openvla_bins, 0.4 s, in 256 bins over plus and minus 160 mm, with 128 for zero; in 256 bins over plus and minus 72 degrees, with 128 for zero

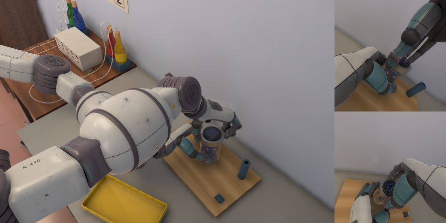R 138 67 862, 1 66 75, 98 -17 14, 66, tips 20 14 153, 34 101 154, 9 100 154. L 142 125 914, 87 47 15, -26 70 -67, 57, tips 22 -24 153, 30 -100 155, 6 -104 154. Camera 809, 0 -68 -74

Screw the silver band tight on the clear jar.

129 129 128 129 175 179 110 128 128 128 128 128 128 128 128 128 128 128 128 128 128 128 90 128 128 128 128 128 128 128 128 128
